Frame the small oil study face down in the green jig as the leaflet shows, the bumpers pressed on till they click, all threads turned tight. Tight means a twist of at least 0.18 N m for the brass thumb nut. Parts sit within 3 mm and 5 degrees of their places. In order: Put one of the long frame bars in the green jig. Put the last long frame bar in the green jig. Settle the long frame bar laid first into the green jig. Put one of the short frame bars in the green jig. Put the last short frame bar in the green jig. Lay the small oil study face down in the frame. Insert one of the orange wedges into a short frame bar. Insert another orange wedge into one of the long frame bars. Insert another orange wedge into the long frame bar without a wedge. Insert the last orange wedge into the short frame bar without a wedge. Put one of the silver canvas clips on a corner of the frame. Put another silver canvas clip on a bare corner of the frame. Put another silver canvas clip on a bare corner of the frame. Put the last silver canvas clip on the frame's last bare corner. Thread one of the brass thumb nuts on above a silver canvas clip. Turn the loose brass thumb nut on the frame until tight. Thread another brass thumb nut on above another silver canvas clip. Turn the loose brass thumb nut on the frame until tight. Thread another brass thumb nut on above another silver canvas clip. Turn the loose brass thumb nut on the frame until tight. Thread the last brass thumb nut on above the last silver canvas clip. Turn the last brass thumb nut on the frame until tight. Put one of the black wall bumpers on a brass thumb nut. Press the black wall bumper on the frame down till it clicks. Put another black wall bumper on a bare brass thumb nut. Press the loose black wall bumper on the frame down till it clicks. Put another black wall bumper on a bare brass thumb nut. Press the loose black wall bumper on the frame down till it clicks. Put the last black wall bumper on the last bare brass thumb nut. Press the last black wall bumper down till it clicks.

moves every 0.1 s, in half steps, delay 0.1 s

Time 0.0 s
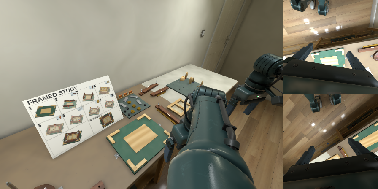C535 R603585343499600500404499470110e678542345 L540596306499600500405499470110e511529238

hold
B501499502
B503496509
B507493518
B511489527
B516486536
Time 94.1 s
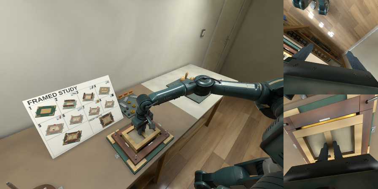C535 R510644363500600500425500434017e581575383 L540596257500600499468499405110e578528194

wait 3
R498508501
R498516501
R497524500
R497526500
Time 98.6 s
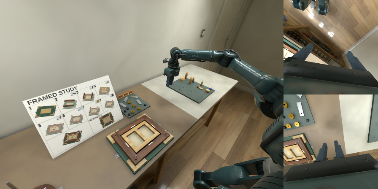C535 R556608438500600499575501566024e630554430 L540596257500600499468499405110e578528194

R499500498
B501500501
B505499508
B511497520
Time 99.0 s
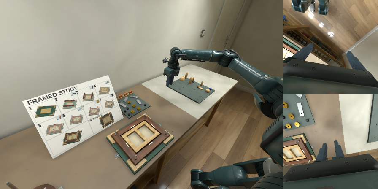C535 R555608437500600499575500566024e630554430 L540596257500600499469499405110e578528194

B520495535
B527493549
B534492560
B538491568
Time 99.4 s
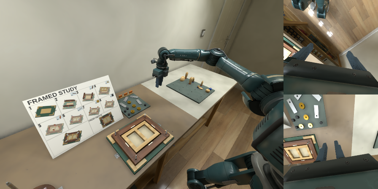C535 R527608429500600499565500576024e602554432 L537596249500600499482499402110e584528192

B541491573
B542491576
B542491574
B539491570
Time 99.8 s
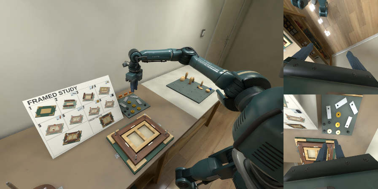C535 R486608409500600499547500588024e559554428 L535596235500600499503499400110e592528189

B535492563
B529494552
B522495539
B514496526
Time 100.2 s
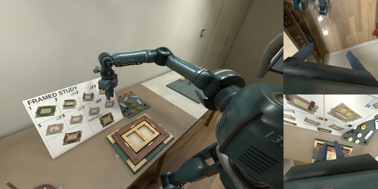C535 R461608391501600500534500594024e533554421 L535596226500600499518499402110e598528188

hold
hold
hold
hold
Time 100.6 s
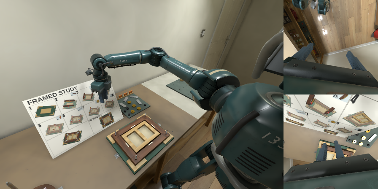C535 R457608387500600500531500595024e525554418 L536596224500600499521499402110e600528189

hold
hold
hold
R520508515500516500500
R543516530500532500500
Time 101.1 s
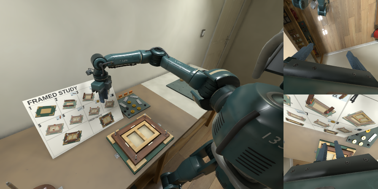C535 R457608387500600500532500595024e526554419 L535596224500600499521499402110e600528189

R569526549500552500500
R586534561500566500500
R598538569500576500500
R601538572500580500500
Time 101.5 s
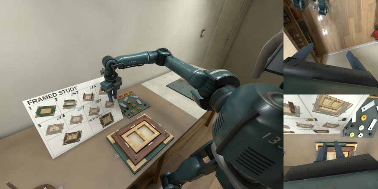C535 R470613396500600500561500579024e537558429 L535596224500600499521499402110e600528189

R592540574500582500500
R574540577502582499500
R534540579502582499500
R488540580502580499500
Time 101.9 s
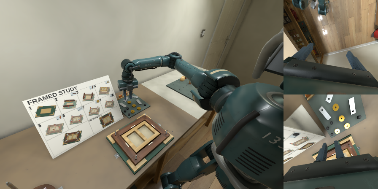C535 R488621412500600500595501532024e558567441 L535596224500600499521499402110e600528189

R445540581500580500500
R419540585500582500500
R410538582503578500500e418480464
R415534576503570500500e412482456
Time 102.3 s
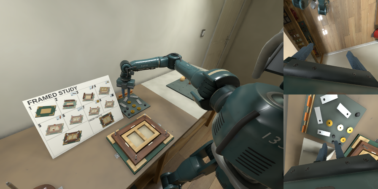C535 R480629428500600499596500474024e554567439 L535596224500600499521499402110e600528189

R424528562503558503500
R440528550503548503500
R454526538501536502500
R466522528501526502500
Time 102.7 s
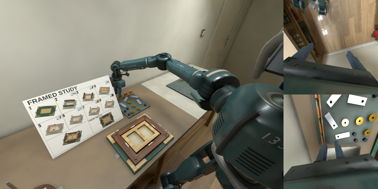C535 R465636442500600500576500435024e537565430 L535596224500600499521499402110e600528189

R479518515501516502500
R488514507501508502500
R494510505
R496508501
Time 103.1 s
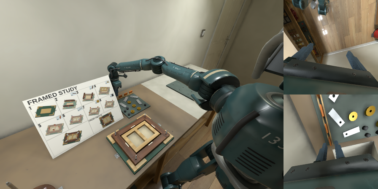C535 R460641446500600500566500425024e530569424 L535596224500600499521499402110e600528189

R499504498
hold
hold
hold
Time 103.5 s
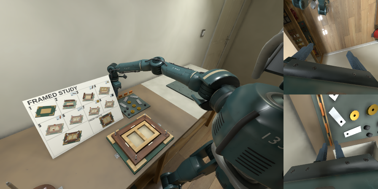C535 R459642446500600500566500425024e529569424 L535596224500600499521499402110e600528189

hold
hold
hold
R501500502
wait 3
R499510498
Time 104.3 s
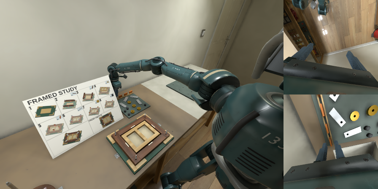C535 R460641446499600500566500425024e530569424 L535596224500600499521499402110e600528189

R496520498
R493528498
R494532499500502500500
R499528498
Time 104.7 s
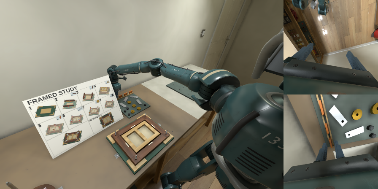C535 R459647446500600500566500425024e527572422 L535596224500600499521499402110e600528189

R500518500
R499508498
hold
R500500500
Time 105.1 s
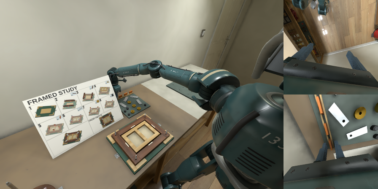C535 R459649446500600500565500424024e527574421 L535596224500600499521499402110e600528189

R500500500500500500476
hold
R500500500
hold
hold
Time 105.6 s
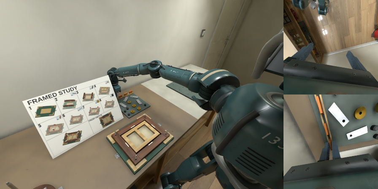C535 R459649446500600500565500424005e527574421 L535596224500600499521499402110e600528189

hold
hold
hold
R500486500
R502470499
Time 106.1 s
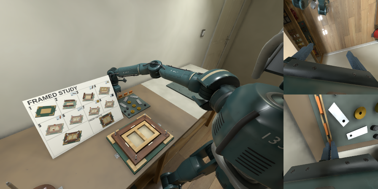C535 R459649446500600500565500424005e527574421 L535596224500600499521499402110e600528189

R514454491500494500500
R529448481499488498500
R550458466499480498500
R569472451499472498500
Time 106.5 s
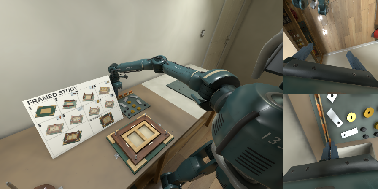C535 R462640443500600500570500428005e532568427 L535596224500600499521499402110e600528189

R587486436499462498500
R603496423499454498500
R612500416497450500500
R615500416497450500500
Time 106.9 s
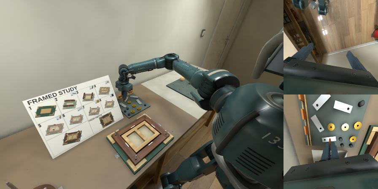C535 R484637428499600500589501455005e557568441 L535596224500600499521499402110e600528189

R611500414499450498500
R605502414497450497500
R580502405497450497500
R548502395499450498500
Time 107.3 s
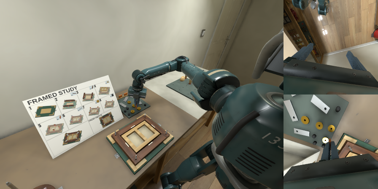C535 R505637410499600500599501488005e572572444 L535596224500600499521499402110e600528189

R511500385500450497500
R482500375500450497500
R466502370499450498500e372462458 Le500498500
R461502371497452500500e368460440
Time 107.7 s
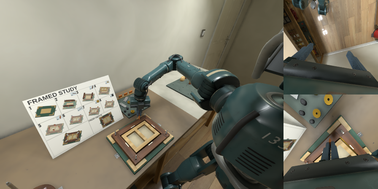C535 R504637387500600501598500520005e559569441 L535596224500600499521499402110e600528189

R459498378498454501500e379462431
R464502384500456500500e392474426
R467504397500462500500e411482426
R473506414499468498500e431490435
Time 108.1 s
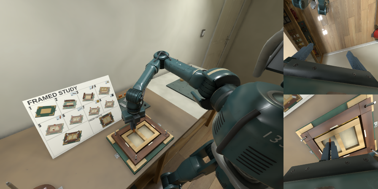C535 R497637362500600501586500551005e534561427 L535596224500600499521499402110e600527189

R479508437498476501500e452496449
R483510454498482501500
R489512470500490500500
R493510482500494500500
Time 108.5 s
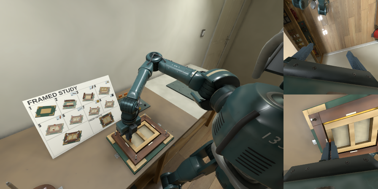C535 R492639349500600500576500565005e521560414 L535596224500600499521499402110e600528189

R498510491
R500508497
hold
R498502501
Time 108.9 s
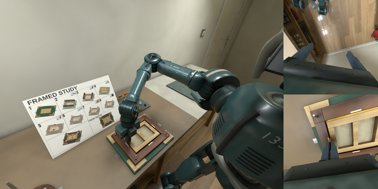C535 R492641348500600500575500566005e520561413 L535596224500600499521499402110e600528189

hold
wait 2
R500502500
R498504501498498501500
R498508501
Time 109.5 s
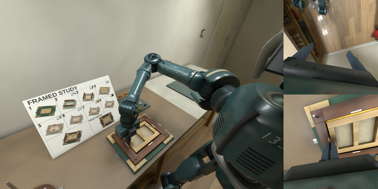C535 R492641348500600500575500566005e520561413 L535596224500600499521499402110e600528189

R498510501
R500512500
R500512500
R500512500
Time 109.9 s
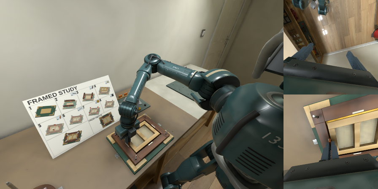C535 R492643348500600500575501566005e520562413 L535596224500600499521499402110e600528189

R500512500
R500512500
R500510500
R500510500
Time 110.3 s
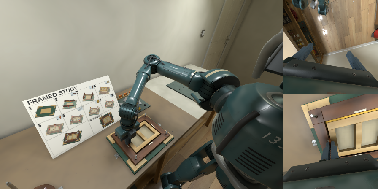C535 R492645348500600500575501566005e519563413 L535596224500600499521499402110e600528189

R500508500
R500506500
hold
hold
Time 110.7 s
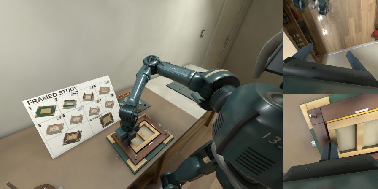C535 R492647348499600500575501566005e519564412 L535596224500600499521499402110e600528189

R500502500499500498514
hold
hold
hold
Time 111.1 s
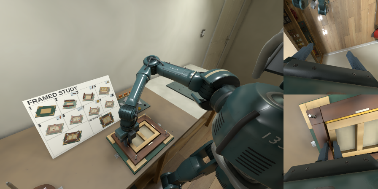C535 R492647348500600499575500566019e519564412 L535596224500600499521499402110e600528189

hold
hold
hold
hold
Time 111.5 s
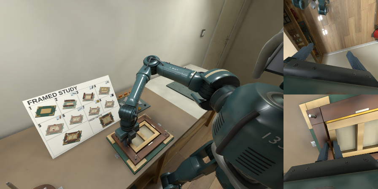C535 R492647348500600499575500566019e519564412 L535596224500600499521499402110e600528189

R500486500
R500468500
R499442498
R500422503501498502500e514466514
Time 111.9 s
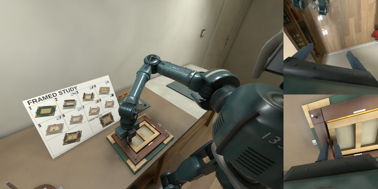C535 R492641348500600499575501566019e520562413 L535596224500600499521499402110e600528189

R503410516500492500500e525462524
R505414535500482500500e536470538
R511440564500466500500e553490555
R517466593500450500503e573504570
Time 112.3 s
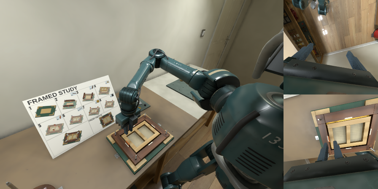C535 R493624355499600499565501576019e528556421 L535596224500600499521499402110e600528189

R522488614502438499500
R522496624502432499500
R523500629502430499500
R523500629502428499500
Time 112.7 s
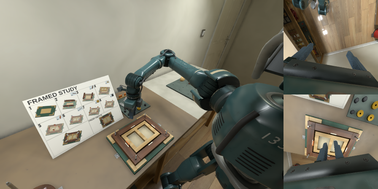C535 R497622380500600499524501597022e548563436 L535596224500600499521499402110e600528189

R520500628500428500500
R513502626500430500503
R498502626502428499500
R481502625502428499500
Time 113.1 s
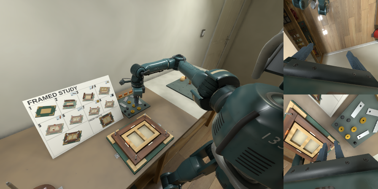C535 R500623404500600499480501598025e564569442 L535596224500600499521499402110e600528189

R464500623502434499500
R454500623503444500500
R447500621503460500500
R444500621503474500500
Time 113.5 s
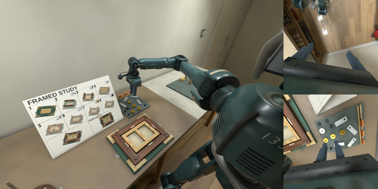C535 R493623430500600499441501580025e568571443 L535596224500600499521499402110e600528189

R446502620
R448506616
R455518597501498502500e439478480 Le500498500
R466534572
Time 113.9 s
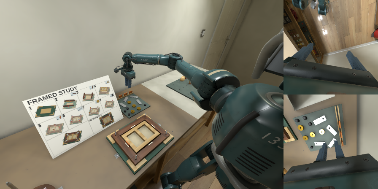C535 R483624454500600499435501576025e558567441 L535596224500600499521499402110e600528189

R477544548
R486556527503500500500
R492556512
R495550504
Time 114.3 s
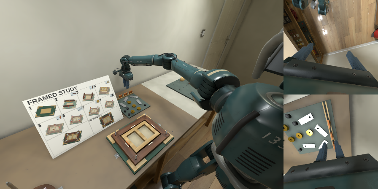C535 R479635463500600500434501575025e547567436 L535596224500600499521499402110e600528189

R497536500
R499524498
R500514500
R500510500
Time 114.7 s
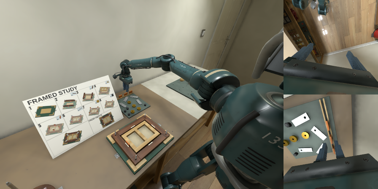C535 R478641463500600500434500575025e546568436 L535596224500600499521499402110e600528189

hold
hold
hold
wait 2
R498508501
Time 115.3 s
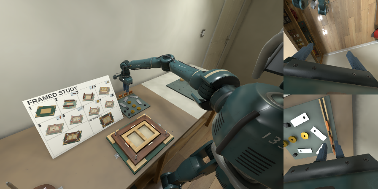C535 R478642463500600500434500575025e546568436 L535596224500600499521499402110e600528189

R497518500
R497528500
R498532501
R498526501
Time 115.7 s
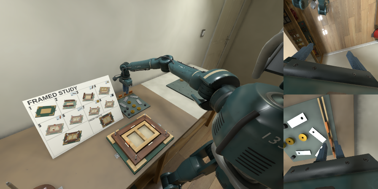C535 R478647463500600500434500575025e544570434 L535596224500600499521499402110e600528189

R499518498
hold
hold
hold
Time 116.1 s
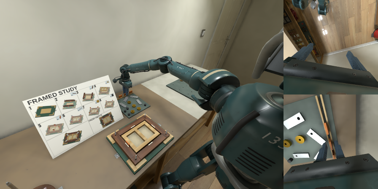C535 R478649463500600500434500575025e543571434 L535596224500600499521499402110e600528189

R501500502500500500476
hold
hold
hold
R500500500
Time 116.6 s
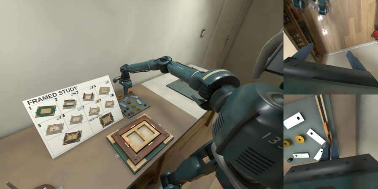C535 R478649463500600500434500575005e543571434 L535596224500600499521499402110e600528189

hold
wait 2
R499486498
R501470494
R508450478
